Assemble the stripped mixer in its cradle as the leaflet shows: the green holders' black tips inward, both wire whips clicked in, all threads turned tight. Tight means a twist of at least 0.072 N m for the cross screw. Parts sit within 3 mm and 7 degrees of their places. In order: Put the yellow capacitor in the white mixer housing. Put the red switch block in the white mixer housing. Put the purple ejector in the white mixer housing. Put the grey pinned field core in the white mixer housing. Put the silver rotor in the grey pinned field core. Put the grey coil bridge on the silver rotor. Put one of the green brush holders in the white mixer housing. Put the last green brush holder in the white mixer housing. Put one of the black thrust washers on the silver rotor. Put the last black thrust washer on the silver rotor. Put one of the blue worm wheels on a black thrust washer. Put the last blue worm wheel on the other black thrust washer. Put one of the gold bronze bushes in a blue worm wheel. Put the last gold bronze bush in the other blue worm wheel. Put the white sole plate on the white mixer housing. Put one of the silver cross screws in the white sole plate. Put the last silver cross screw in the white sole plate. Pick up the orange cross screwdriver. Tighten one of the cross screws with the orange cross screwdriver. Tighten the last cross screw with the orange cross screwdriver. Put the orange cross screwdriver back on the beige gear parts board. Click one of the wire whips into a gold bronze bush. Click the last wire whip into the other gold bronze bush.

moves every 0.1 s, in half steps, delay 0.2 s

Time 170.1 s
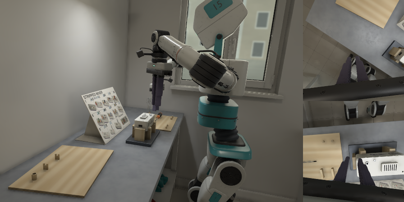C511 R512581590499600500452499412028e553500648 L507546467499600500452500588015e540504404

R546530605502536499500e598526551
R544530604501536497500e600530544
R544530604501536497500e599530533
R544530606502536499500e602528524
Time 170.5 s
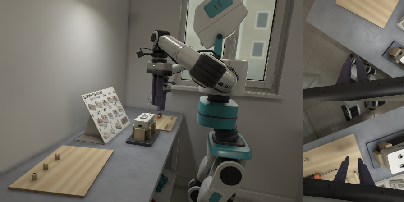C511 R522587613499600500430499429028e574505662 L507546467499600500452500588015e540504404

R544528606502534499500e600526516
R544528604502534499500
R544530606502536499500
R544530606500536500500
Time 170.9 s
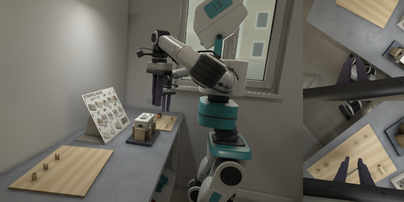C511 R532593636499600499413499450028e597512667 L507546467499600500452500588015e540505404

R544528604500536500500
R544528604502536499500
R541528602502534499500
R541528594502532499500
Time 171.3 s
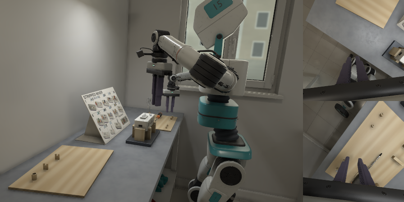C511 R542600659499600499403499476028e614517666 L507546467499600500452500588015e540504404

R531520572502526499500
R520514550502516499500
R508506525502508499500
R502502508
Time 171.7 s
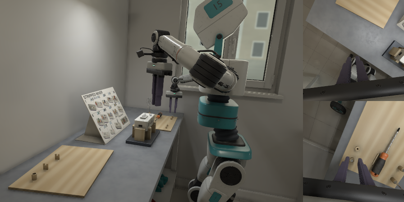C511 R550605677500600499400500497028e621518665 L507546467499600500452500588015e540504404

hold
hold
R499516498
R499532498
R500534500
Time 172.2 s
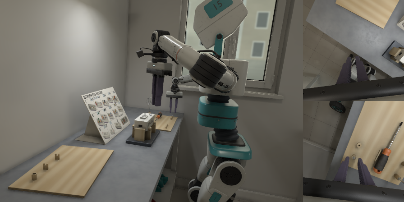C511 R550606679500600500400500499028e621518665 L507546467499600500452500588015e540504404

R500528500
R500516500
hold
hold
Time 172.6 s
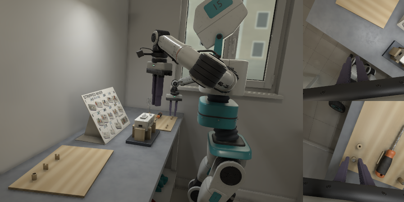C511 R550613679500600500400500499028e619518665 L507546467499600500452500588015e540504404

R502500499500500500472
hold
R500500500
hold
hold
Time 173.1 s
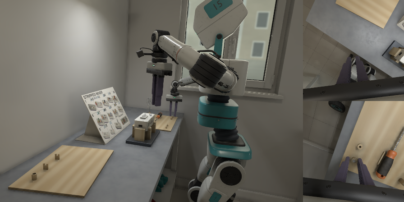C511 R550613679500600500400500499017e619518665 L507546467499600500452500588015e540504404

hold
R500496500
R500480500
R498460494500498500500
R487446473500492500500e509504495
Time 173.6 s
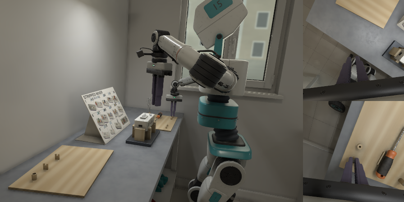C511 R550613679500600500400500499008e619518665 L507546467499600500452500588015e540504404

R473442448500486500500e496504499
R459452425499480498500
R454466408499474498500
R451472400497472499500
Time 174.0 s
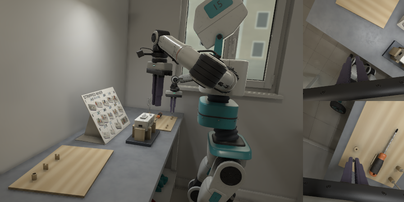C511 R548604675499600500400499495008e621518665 L507546467499600500452500588015e540504404

R449472399498472501500
R449472399498472501500
R449472399498470501500e420472500
R449472399498470501500e413468496
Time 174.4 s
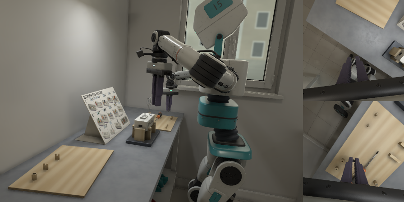C511 R537595652500600501404500474008e609515667 L507546467499600500452500588015e540504404

R449472399498472501500e406468488
R451472398500472500500e403468480
R449472401500472500500
R449472399498472501500
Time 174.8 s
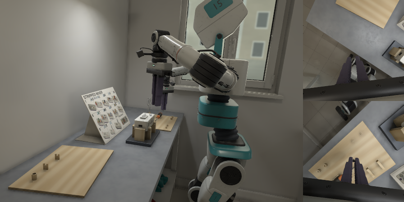C511 R525589630500600500412500453008e589509666 L507546467499600500452500588015e540504404

R449472399498472501500
R449472401498472501500
R449472401498472501500e415476443
R449474399498472501500e419476436
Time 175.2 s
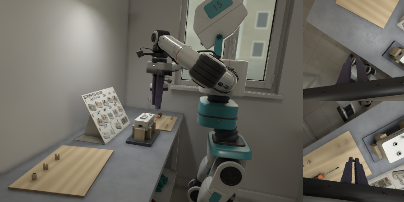C511 R514583607500600501424501435008e567503658 L507546467499600500452500588015e540505404

R449476399499472503500e422482428
R448482397499472503500e427490423
R448488397498470501500e431496417
R448494397498470501500e436502411
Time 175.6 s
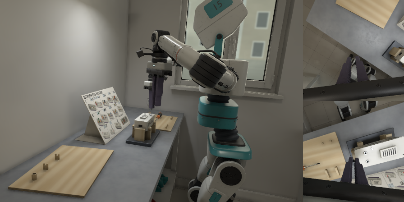C511 R504578588501600500437501422008e548498643 L507546467499600500452500588015e540504404

R448496397499472503500
R447498401499472503500
R452500408499474503500
R463500430499480503500
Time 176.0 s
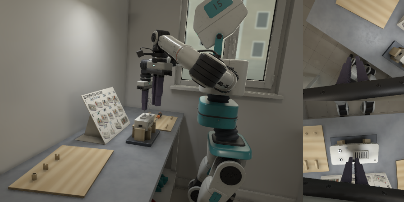C511 R492575562501600500459500409008e534498623 L507546467499600500452500588015e540504404

R475500454499486503500
R484500478
hold
hold
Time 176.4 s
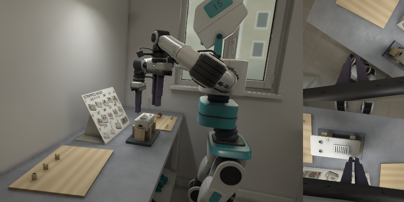C511 R484575547501600500473500404008e527501607 L507546466499600500452500588015e540504404

hold
R501502502502498499500
R501506502
R501516502
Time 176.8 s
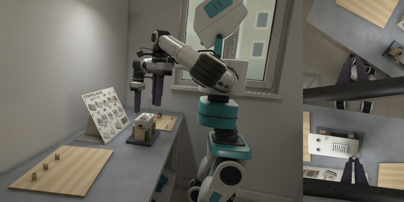C511 R483575545500600499474499403008e527501606 L507546467499600500452500588015e540504404

R501522502
R500524500
R498522501501500502500
R500522500
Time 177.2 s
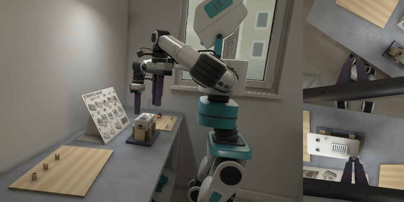C511 R483578546500600500475500403008e527502606 L507546467499600500452500588015e540504404

R500522500
R500520500
R500518500
hold
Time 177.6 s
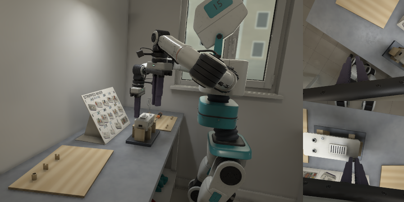C511 R483583546500600501475501403008e526505606 L507546467499600500452500588015e540504404

hold
hold
R500498500
R500484500
R500470500
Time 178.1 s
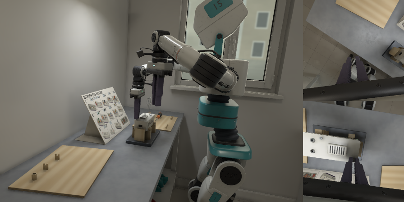C511 R483584546499600501475500403008e526505606 L507546467499600500452500588015e540504404

R500462500
R500464500
R501472502
R500484500
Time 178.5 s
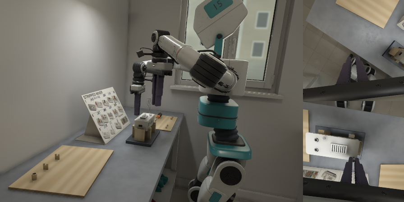C511 R483578546499600500475500403008e527503606 L507546467499600500452500588015e540504404

hold
hold
hold
R500510500
R501522497
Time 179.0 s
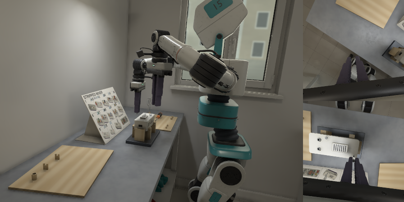C511 R483575546500600501475500403008e527501606 L507546467499600500452500588015e540504404

R501526497
R500522500
R498520501e499504498
R500518500e499502498
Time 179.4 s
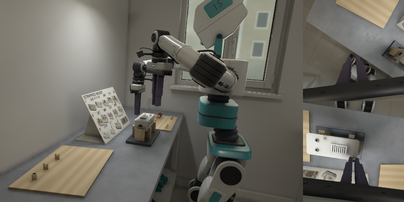C511 R483579546500600501475501403008e527503606 L507546467499600500452500588015e540504404

R500510500
hold
hold
hold
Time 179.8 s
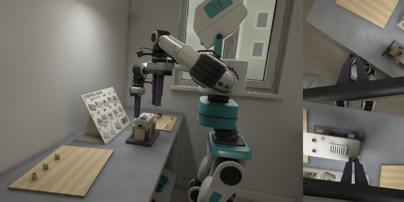C511 R483582545500600501475500403008e527504606 L507546467499600500452500588015e540504404

R500506500
R500512500
R500514500
R500514500
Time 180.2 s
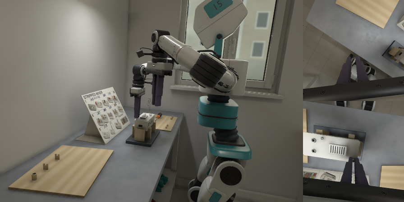C511 R483583546500600501475500403008e527504606 L507546467499600500452500588015e540504404

hold
hold
hold
R500504500
R500500500
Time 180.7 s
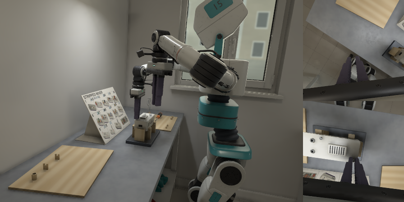C511 R483584546499600501475500403008e526505606 L507546467499600500452500588015e540504404

R499500498
R501500497
R501500497
hold
R500502500
R500504500
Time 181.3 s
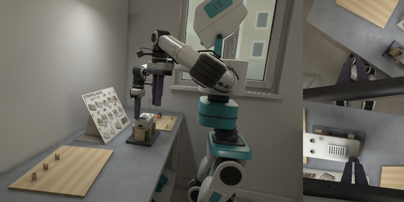C511 R483584545500600501475501403008e526505605 L507546467499600500452500588015e540504404

R500504500
R500504500
hold
hold
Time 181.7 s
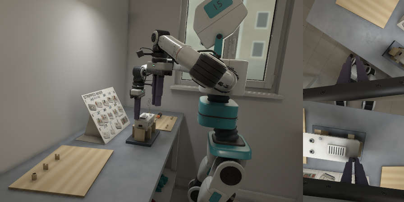C511 R483585545500600501475501403008e526505605 L507546467499600500452500588015e540504404

hold
R498498501500500500510
R498498501500500500506
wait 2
R500498500
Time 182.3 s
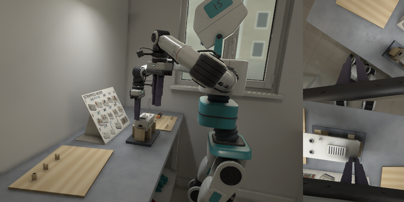C511 R483585545500600501475501403015e526505605 L507546467499600500452500588015e540504404

R502486499
R502474499
R500480500
hold
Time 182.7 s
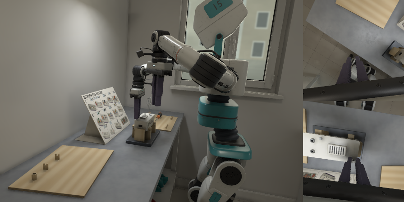C511 R483583545500600501475500403014e526505605 L507546467499600500452500588015e540504404

hold
R504490511500512500535
R509480527500528500500
R516482550500552500500
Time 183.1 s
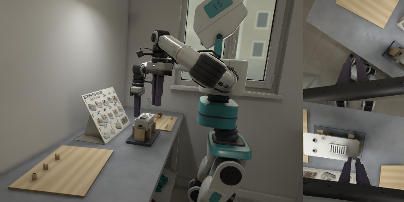C511 R483581545500600501474501403014e526503605 L507546467499600500452500588015e540504404

R522494569497574499500
R524500581497586499500
R525502584499590498500e535480569
R527504584501590497500
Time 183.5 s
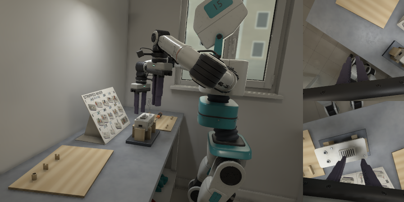C511 R487578558500600500435500424049e530500616 L507546467499600500452500588015e540504404

R526504582502590499500
R525506584500590500500
R525508584499590498500
R525510584499592498500
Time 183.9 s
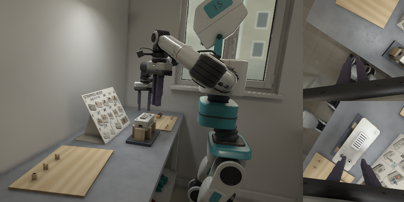C511 R492579576500600500401500483049e538497631 L507546467499600500452500588015e540504404

R525510584502592499500e550494551
R525514584502590499500e551494547
R526520582501590497500e550504545
R526522582499590498500e551508542
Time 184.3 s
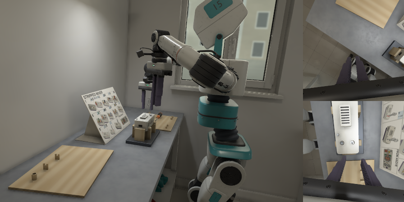C511 R498581595500600500413500550049e550496644 L507546467499600500452500588015e540504404

R525524584500590500500
R525524584502590499500
R527526584502590499500
R525526584500590500500
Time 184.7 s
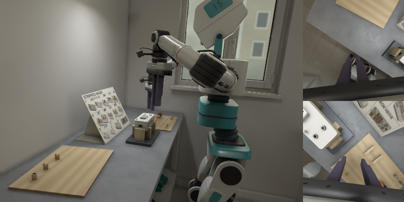C511 R504586613500600499465501594049e561498654 L507546467499600500452500588015e540504404

R524526583500590500500
R524524583500590500500
R525526584500590500500
R525526584501590502500
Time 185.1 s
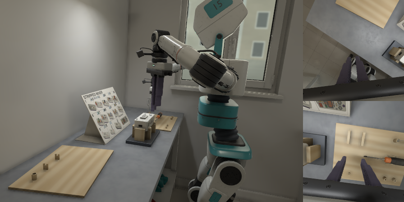C511 R509592631500600499533501594049e574502661 L507546467499600500452500588015e540504404

R525526584501590502500
R525526584501590502500
R522526583501590502500e541528510
R524524581499588503500
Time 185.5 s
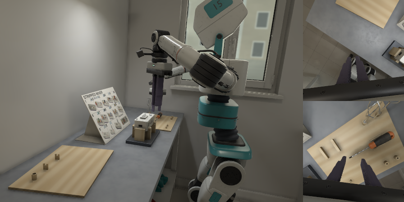C511 R515598650498600499586502552049e585507665 L507546467499600500452500588015e540504404

R522522577499582503500
R518516562500564500500
R513512542500542500500
R504506520500522500500
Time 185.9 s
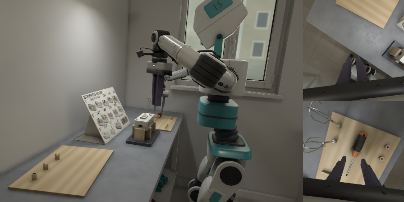C511 R520603667496600500599504490049e594512667 L507546467499600500452500588015e540504404

R502502506
hold
hold
R500514500503498501500
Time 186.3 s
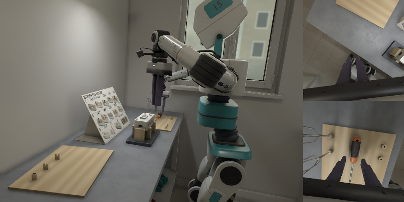C511 R521604671496600500597504476049e595513667 L507546467499600500452500588015e540504404

R499530498
R499540498
R500542500
R500534500
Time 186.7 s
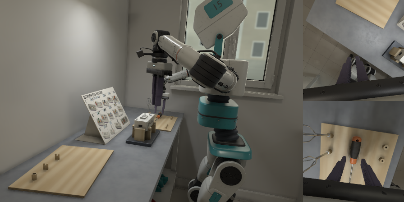C511 R521608671496600501597504476049e594513667 L507546467499600500452500588015e540504404

R500524500
R500512500
hold
hold
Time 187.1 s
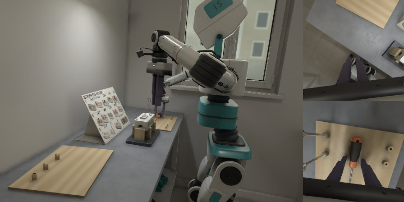C511 R521615671496600501597504476049e592515667 L507546467499600500452500588015e540504404

R500500500501500502460 L500500500500500500540
R498500501500500500460
R500500500500500500460
hold
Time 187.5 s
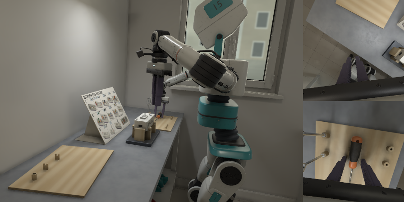C511 R521615671495600501597505477049e592515667 L507546467499600500452500588015e540504404

R498500501500500500464
hold
hold
hold
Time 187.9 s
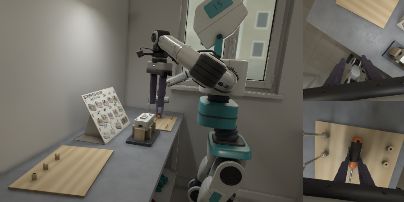C511 R521615671496600501597504477028e592515667 L507546467499600500452500588055e540504404

R498496501
R498480501
R500460500
R501436497
R502418499
